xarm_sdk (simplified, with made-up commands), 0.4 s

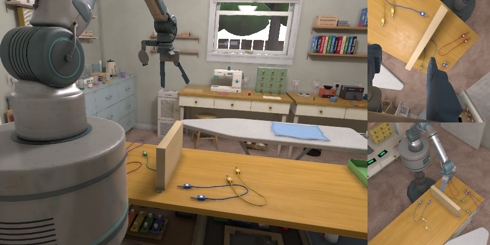R 551 -284 1197, 0 0 -100, 0 100 0, 90. Base. Camera -567 -245 1382, 95 -11 -30, -10 -99 4
arm.set_servo_cartesian([551.4, -283.7, 1197.3, 179.9, -0.2, -180.0])
arm.set_gripper_position(850)
base.move(0.0, 0.0, 0.0)

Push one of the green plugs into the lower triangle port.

arm.set_servo_cartesian([550.8, -282.4, 1197.9, 179.9, -0.1, -180.0])
base.move(52.3, 72.9, 5.7)
